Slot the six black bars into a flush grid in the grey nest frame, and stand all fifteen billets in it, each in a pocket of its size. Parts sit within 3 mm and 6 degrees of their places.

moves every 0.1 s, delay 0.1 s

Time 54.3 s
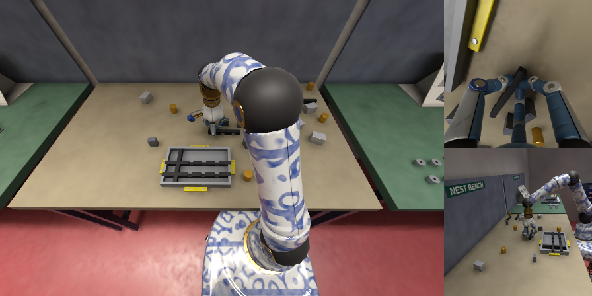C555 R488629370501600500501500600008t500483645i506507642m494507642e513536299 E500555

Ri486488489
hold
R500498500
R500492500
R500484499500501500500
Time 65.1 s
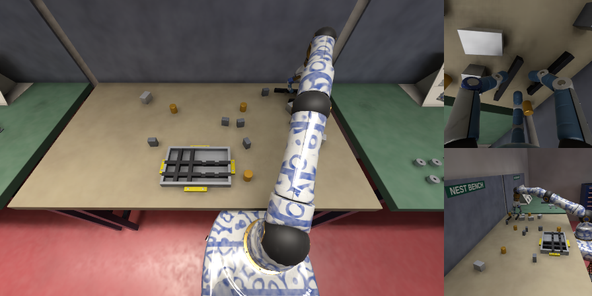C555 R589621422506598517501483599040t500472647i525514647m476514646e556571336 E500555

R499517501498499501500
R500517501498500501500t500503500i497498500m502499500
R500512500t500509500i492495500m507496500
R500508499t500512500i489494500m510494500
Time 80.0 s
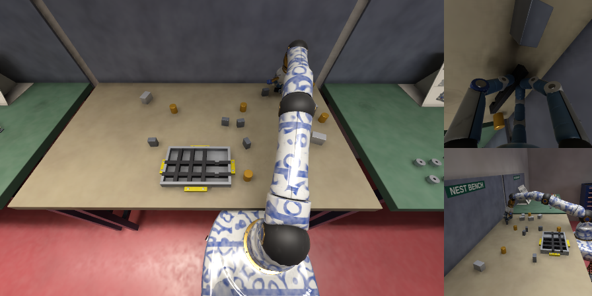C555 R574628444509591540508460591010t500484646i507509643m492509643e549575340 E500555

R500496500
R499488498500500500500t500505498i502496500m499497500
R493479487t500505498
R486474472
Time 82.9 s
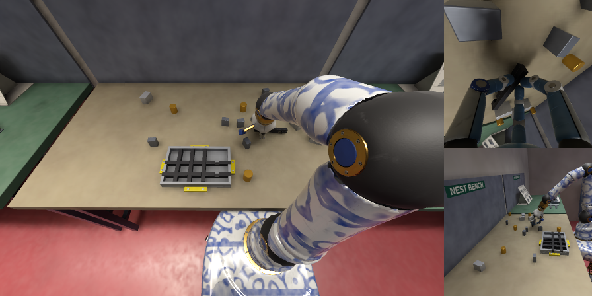C555 R539626370515586548505451587011t500484646i509508643m490508644e534525273 E500555

R500503500t500501499i503499501m498499500
R500502500500500500500t500495500i509502502m492502501
Rt500491501i513504503m488504502
Rt500491501i513505503m488504502
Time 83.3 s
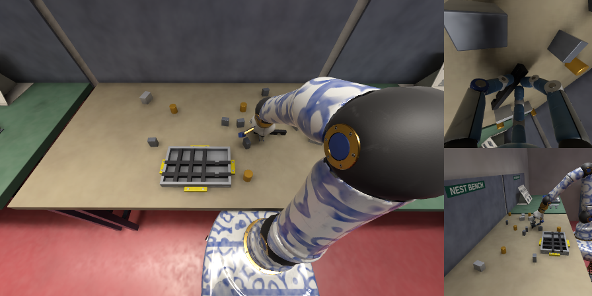C555 R539628370515586549505450586016t500482646i511509644m487509645e534525274 E500555

Ri512504503m493503502
Rt500498500i508503502
Ri502500500
Ri499499500
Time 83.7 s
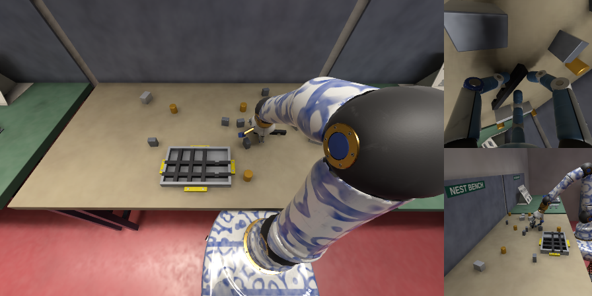C555 R539628370515586549504450586036t500475646i524514647m478513647e534525274 E500555

hold
hold
hold
Rt500498501
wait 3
R500494501499500500500t500495500i502501499m498501499
R501487501496500501500t500494500
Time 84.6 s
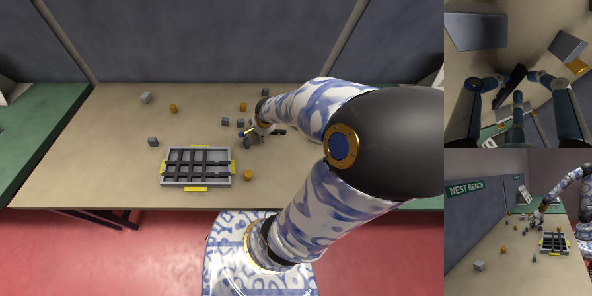C555 R539627370515586548504451587036t500474647i523513647m477513647e534525274 E500555

R501484502490500502500t500497500
R501485504484500504500t500501500i501501500m499501500
R500488506479500506500
R501492506476500507500
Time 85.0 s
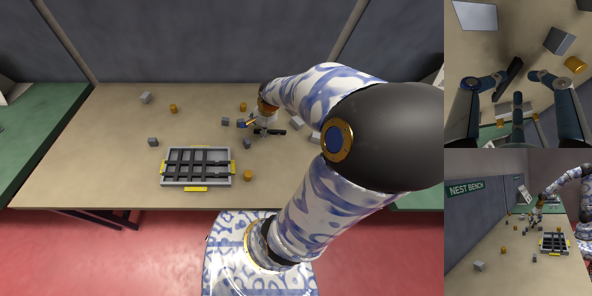C555 R539621371510595530506470595040t500472647i524514646m476514646e533526279 E500555

R501495505479500507500
R501497504484500505500
R501498502488500504500
R502500502491500503500
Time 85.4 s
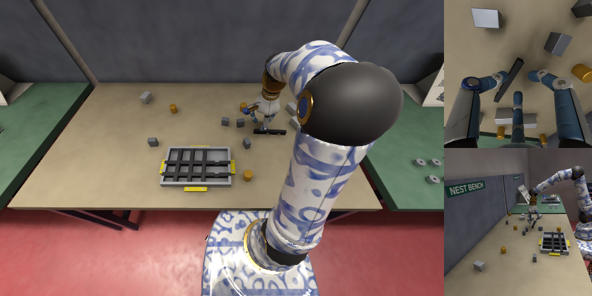C555 R539619372502600505507495600040t500472647i524514646m476514646e533529292 E500555

R502500501495500501500
R501500500498500500500
R500500500499500500500
hold
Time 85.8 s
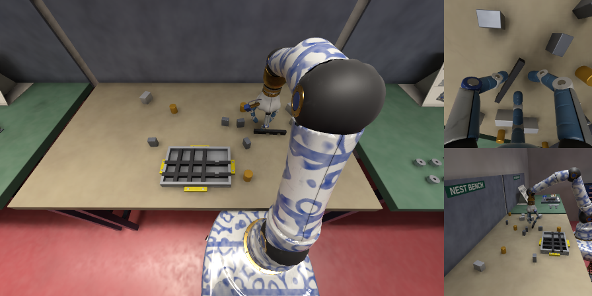C555 R539619372500600500507500600040t500472647i524514646m476514646e533531295 E500555

hold
hold
R500503500
R499506500
R499510499
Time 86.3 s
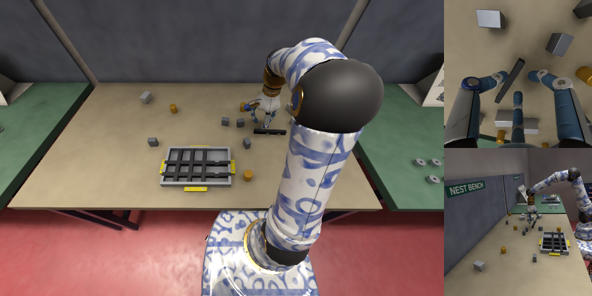C555 R539620372500600500507500600040t500472647i524514646m476514646e533531295 E500555

R500514500
R500516500
R500515500t500503500i498499500m502499500
R500511499t500509500i493496500m507496500
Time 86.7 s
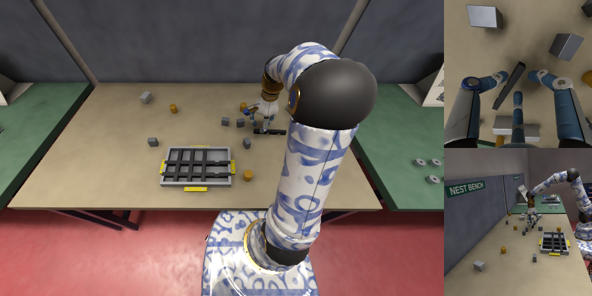C555 R539626372501600500507500600040t500472647i524514646m476514646e532532297 E500555

R500507500t500512500i490494500m510494500
R500504500t500511500i490494500m510494500
Rt500506500i496498500m504497500
Rt500500499i495497500m500500499
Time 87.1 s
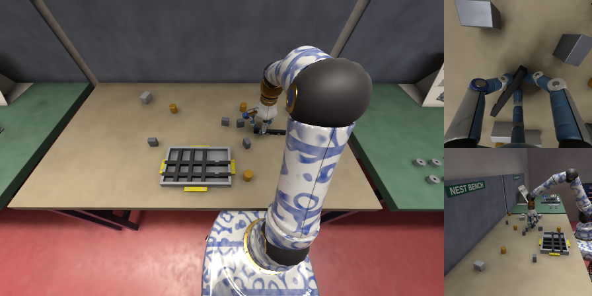C555 R539629372501600500507500600020t500482648i516510647m484509647e532532298 E500555

Rt500507497i494496497m506496497
Rt500515493i485490491m516490491
Rt500523488i478485484m524485484
Rt500523487i479484484m522485484
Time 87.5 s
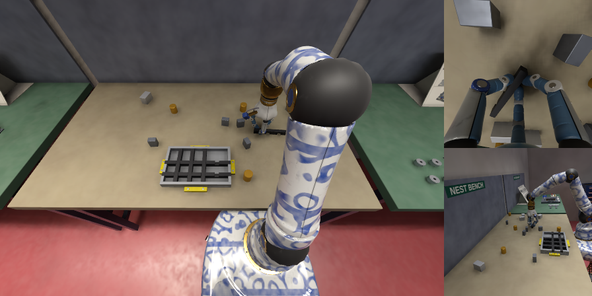C555 R539629372501600500507500600009t500484647i507509643m493508643e532532298 E500555

Rt500524486i486484488m514485489
Ri488484489m512484490
Rt500523487m511484490
Ri488483489m511483490
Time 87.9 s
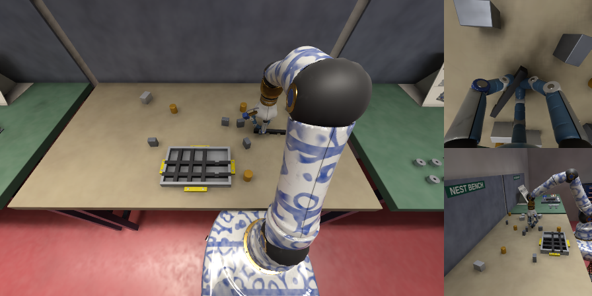C555 R539629372501600500507500600008t500484647i506508643m495508643e532532298 E500555

hold
R500499500i489482489m510483490
R500493500
R499484499i491483490m508483491
R494474495500505500500t500522488i484487487m515487487
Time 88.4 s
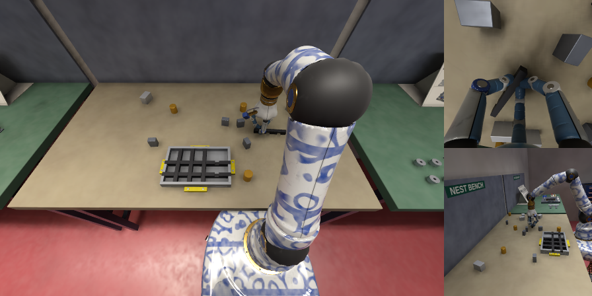C555 R539628372501600500507500600008t500484647i506508643m495508643e532532298 E500555

R486468490500513500500
R474473480499525500500
R464482473498535500500
R459490469498540500500
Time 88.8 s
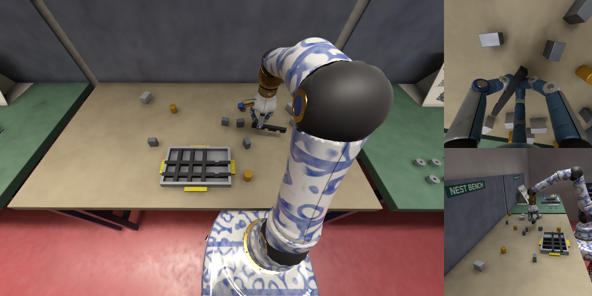C555 R531616365500600499533500594008t500484647i506508643m495508643e531528287 E500555

R459495469497540500500
R459498468497541500500
R459500468498542501500
R459503469498541501500
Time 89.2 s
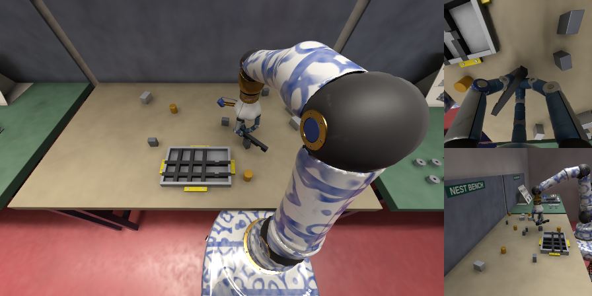C555 R515614354499600497575503566008t500484647i506508643m495508643e530526280 E500555

R461506470498539501500
R467508475498533501500
R475508480499526502500
R483510486499517502500
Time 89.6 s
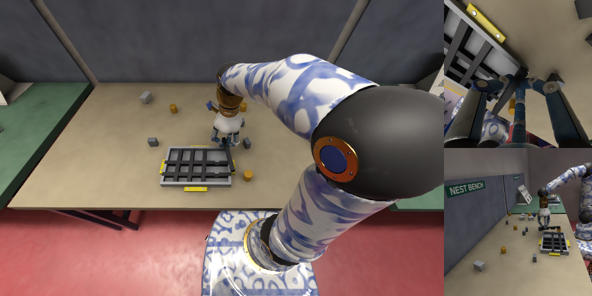C555 R498617341496600496599505512008t500484647i506508643m495508643e531525273 E500555

R488511490499510501500
R493508495
R497505498
hold
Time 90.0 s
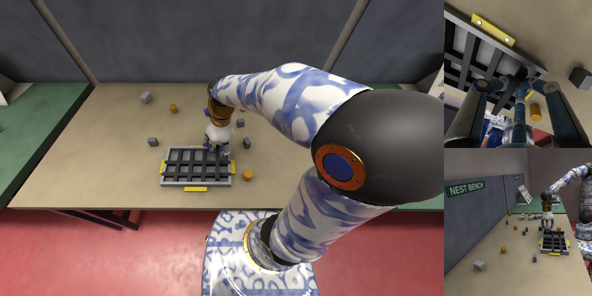C555 R493621337494600495600506498008t500484647i506508643m495508643e530525273 E500555

hold
hold
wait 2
R500500503500500501500
R500501504499501501500
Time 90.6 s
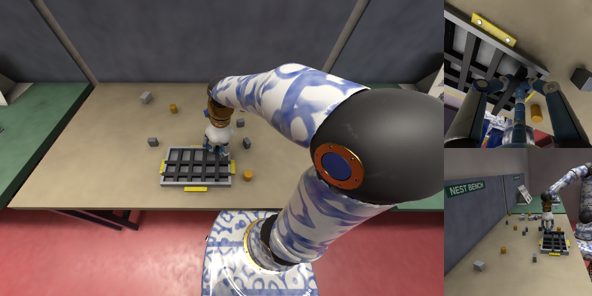C555 R493621337494600495600506499008t500484647i506508643m495508643e530525273 E500555

R500503503
R499504501
R500503500
R500502499
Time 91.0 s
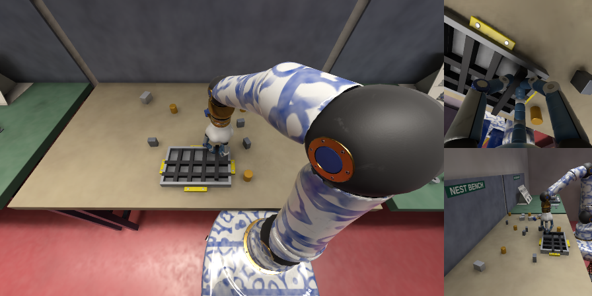C555 R493622338493600495600507498008t500484647i506508643m495508643e529526275 E500555

R500501498
R500500498
R500501498m514486488
R500502499
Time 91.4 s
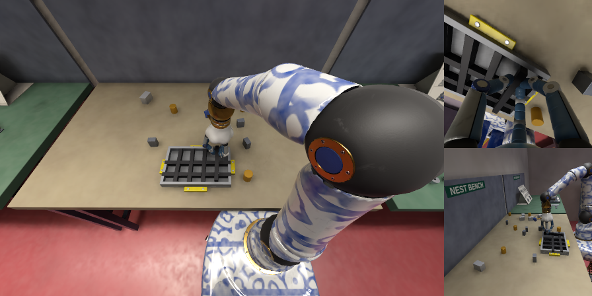C555 R493623337493600495600507498008t500484647i506508643m495508643e530526275 E500555

R500503501
R500505502
R500505502
R500505501
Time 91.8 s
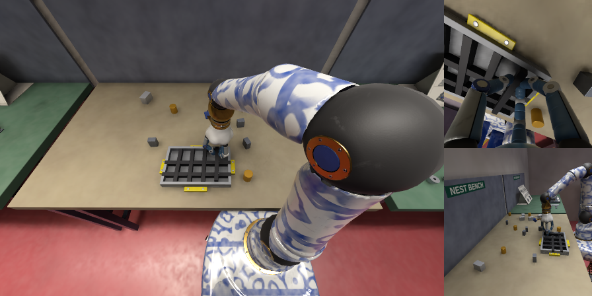C555 R493625338493600494600507498008t500484647i506508643m495508643e529526276 E500555

R501504501
R501503501
R500502500
hold
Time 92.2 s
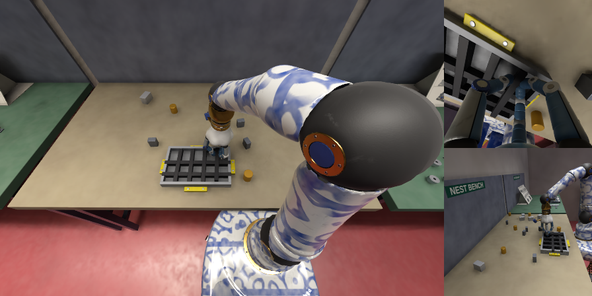C555 R493626338493600494600507498008t500484647i506508643m495508643e529526276 E500555

hold
R501501500502500500500
R501503500503500500500t500521489i485487488m515488488
R501503500t500515492i491491493m508491493
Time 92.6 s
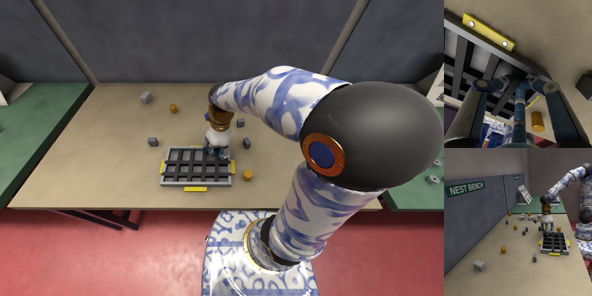C555 R493627338493600496600507498008t500484647i506508643m495508643e529526275 E500555

R500502500t500502497i504498500m496499500
Rt500494500i513504503m487504503
R500500500t500493500i515504504m485505504
Rt500493500i516505504m484504504
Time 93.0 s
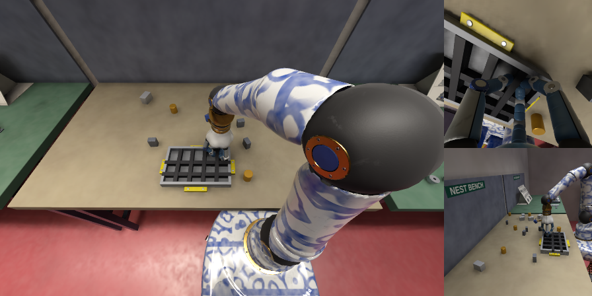C555 R493627338493600497600507498016t500480646i509509643m489510644e529526275 E500555

Rt500496500i516504503
Rt500499500i517504504m489502503
Ri518504505m488502503
Rt500501500i519504505m488502503
Ri520504505m487502503
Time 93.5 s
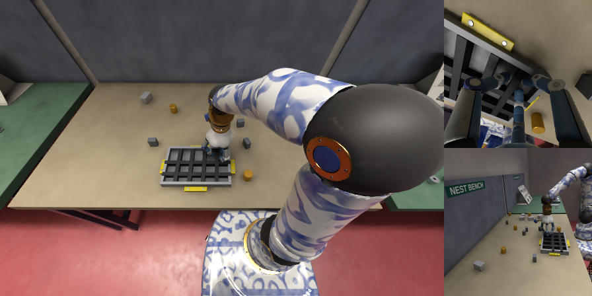C555 R493627338493600498600507498025t500476646i514510644m484511645e529526275 E500555

Ri521504505m486502503
Ri522505505m485502503
R500502501t500497500i525506505m482504503
R500497501i527507505m481505503
R501490503500498501500t500498500i528507505m481505504
R505485510500488500500i526507504m484505503
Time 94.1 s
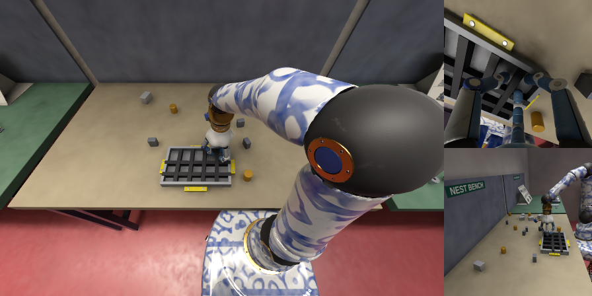C555 R493625338493600498600507498034t500474646i520512645m478512646e530526274 E500555

R509481518500476500500m486504503
R512486521500467499500i504502501m503500500
R514489521501462499500i486497498m511498498
R516492519501460499500i482496498m512497498
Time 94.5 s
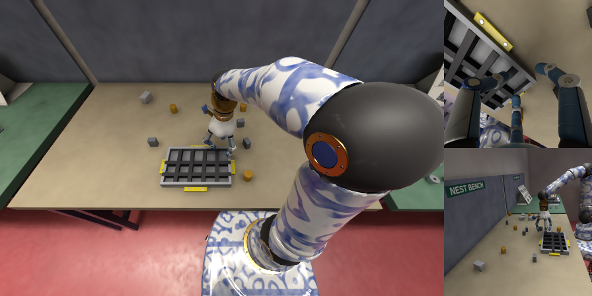C555 R497619345495600496594506535056t500474646i540518649m467516649e529526278 E500555

R517494517501460499500i486496497
R518497513501460499500m504499499
R520498510502459500500i496499499
R521498507502459500500
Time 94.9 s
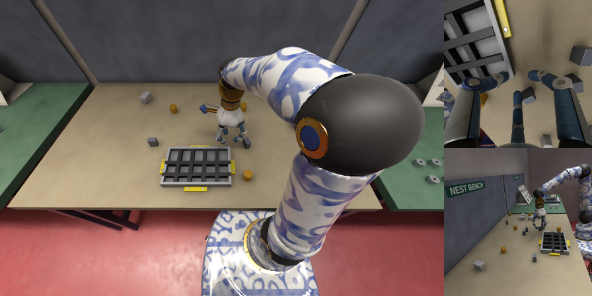C555 R505617351499600496559504581038t500474646i524513646m476514647e529527280 E500555

R523499505502460500500
R523500502501460500500
R524501499501461500500
R521503496501468500500
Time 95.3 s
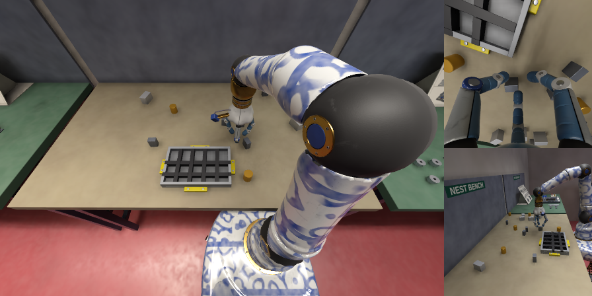C555 R513616353499600498511502599037t500474646i523513646m477514646e531526279 E500555

R517503496501475500500
R513503496501482500500
R510503497500488500500
R507504498500494500500
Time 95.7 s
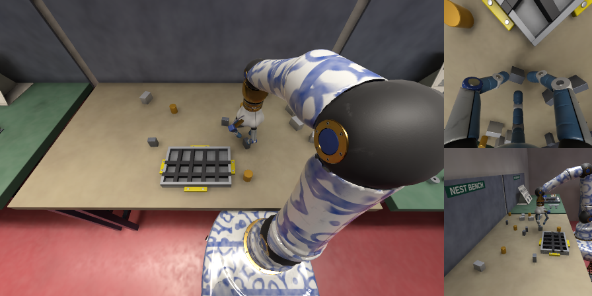C555 R521618351499600500470500595037t500474646i523513646m477514646e533526276 E500555

R503503499
hold
R500500500
hold
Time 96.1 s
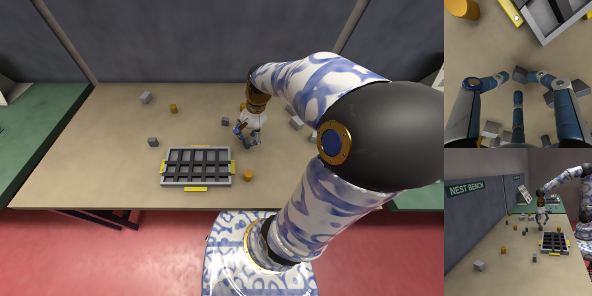C555 R523619351499600500467500594037t500474646i523513646m477514646e533526276 E500555

hold
hold
R500502500500497500500
R500504499500495500500
R500507499499495500500
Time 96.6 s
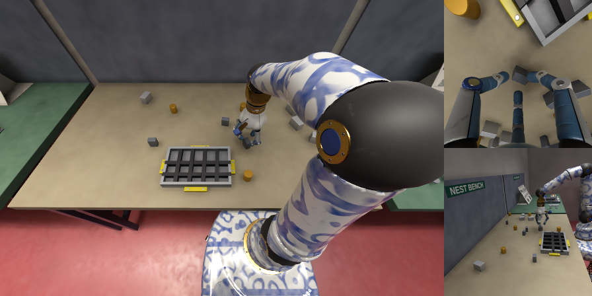C555 R523619351500600500464500593037t500474646i523513646m477514646e533526276 E500555

R500509499499496500500
R500511500
R500510500t500502500i498499500m502499500
R500507500t500508500i493496500m507496500
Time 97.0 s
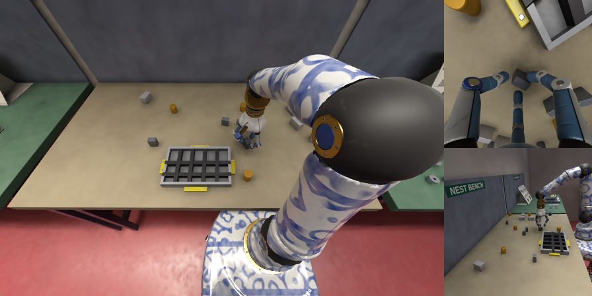C555 R523624351500600499460501592036t500474646i522513646m477513646e532526278 E500555

R500505500t500511500i490494500m510494500
Rt500502500i499499500m501499500
Rt500504498i494496497m506496497
R500500500t500506496i490495494m510494494
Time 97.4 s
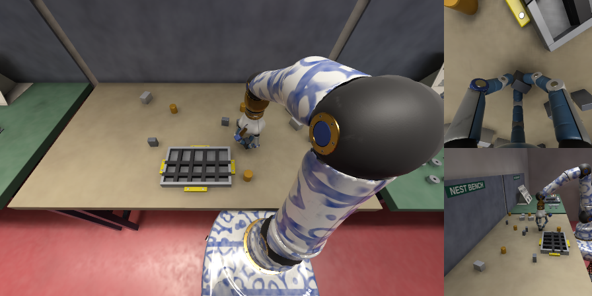C555 R523625351500600499460501592023t500481646i517510646m482510646e532526279 E500555

Rt500510495i487493493m514492493
Rt500507497
Rm512495494
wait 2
R500492500
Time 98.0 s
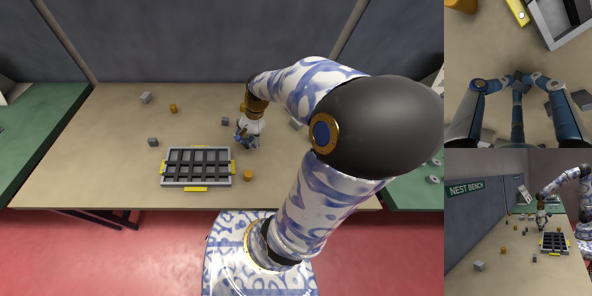C555 R523625351500600499460501592017t500485644i515508645m484507645e532526279 E500555

R498484499
R489477494501495501500
R478473488501490502500
R465476482501484503500
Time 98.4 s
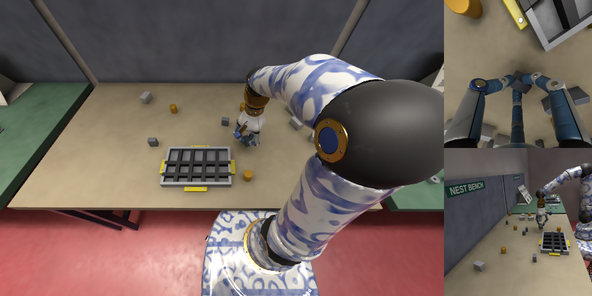C555 R519618349499600500456499590017t500485644i515508645m484507645e533525273 E500555

R455483477500478504500m512496495
R449490474500475505500
R447493473499474505500
R447496473499474506500i488495494m513496494
